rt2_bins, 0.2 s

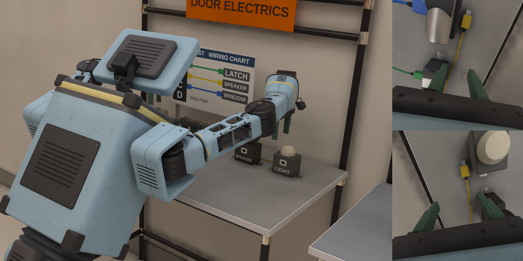R 681 -289 114, 3 0 -100, -100 1 -3, 78. L 655 324 120, 3 0 -100, 100 1 3, 42. Base. Camera -941 -1091 722, 76 56 -33, 61 -79 5

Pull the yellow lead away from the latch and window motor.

0 129 129 102 128 132 128 75 130 128 100 127 132 128 158 128 128 128
